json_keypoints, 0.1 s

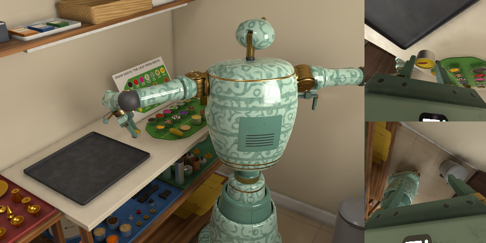R 339 -389 93, 0 0 -100, 0 -100 0, 110. L 185 535 100, -3 -48 -88, 100 -3 -2, 49. Base. Camera -1391 404 994, 88 -6 -47, -8 -100 -3
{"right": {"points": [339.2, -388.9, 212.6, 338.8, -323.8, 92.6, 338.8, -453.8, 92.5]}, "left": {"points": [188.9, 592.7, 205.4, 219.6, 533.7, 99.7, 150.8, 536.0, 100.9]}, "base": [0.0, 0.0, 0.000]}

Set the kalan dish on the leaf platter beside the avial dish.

{"right": {"points": [339.2, -389.0, 212.3, 338.7, -323.8, 92.4, 338.7, -453.8, 92.2]}, "left": {"points": [232.9, 565.0, 204.8, 264.7, 508.9, 99.4, 205.8, 505.2, 100.2]}}
